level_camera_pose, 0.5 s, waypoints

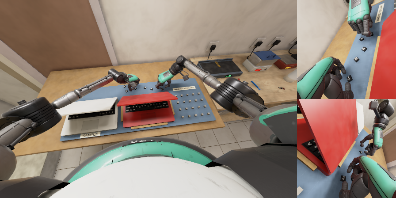R 103 582 460, 0 100 0, -97 0 -24, 14, tips 17 26 106, 17 68 107, 6 43 74, -10 40 66, -21 39 59. L -99 579 460, 0 100 -1, -56 -1 -83, 14, tips 17 -27 107, 17 -68 108, 6 -44 74, -10 -40 66, -21 -39 60. Base. Head -7 58. Camera 1465, 0 85 53, 100 0 0
R526646365500600500403500476014t500500500i500500500m500500500r500500500l500500500 L475645365500600499444499417014t500500500i500500500m500500500r500500500l500500500 B500500500 E500500

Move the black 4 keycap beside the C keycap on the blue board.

R526647366500600500403500474014l501500500 L475646366500600500444500417014i499500500r500500499l500500499
